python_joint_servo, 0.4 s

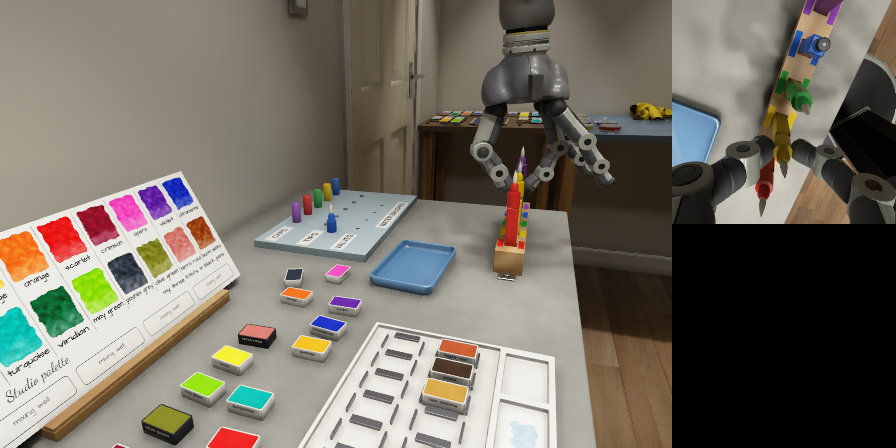R joints -86 36 -55 139 44 40 100, 335 194 124, -3 -4 -100, -55 -83 5, 13, tips 0 -20 176, 30 109 170, 0 16 177, -30 109 169. Torso joints 830. Base. Camera -135 738 302, 84 -42 -34, -46 -89 -4
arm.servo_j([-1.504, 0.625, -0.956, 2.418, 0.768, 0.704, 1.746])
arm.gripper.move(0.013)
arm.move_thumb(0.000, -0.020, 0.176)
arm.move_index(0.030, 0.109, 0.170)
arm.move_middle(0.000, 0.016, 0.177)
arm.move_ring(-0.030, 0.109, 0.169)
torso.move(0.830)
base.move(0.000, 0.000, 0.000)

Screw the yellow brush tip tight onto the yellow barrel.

arm.servo_j([-1.600, 0.767, -1.110, 2.419, 0.919, 0.903, 2.361])
arm.gripper.move(0.000)
arm.move_thumb(0.000, -0.014, 0.174)
arm.move_index(0.030, 0.108, 0.170)
arm.move_middle(0.000, 0.006, 0.174)
arm.move_ring(-0.030, 0.098, 0.175)
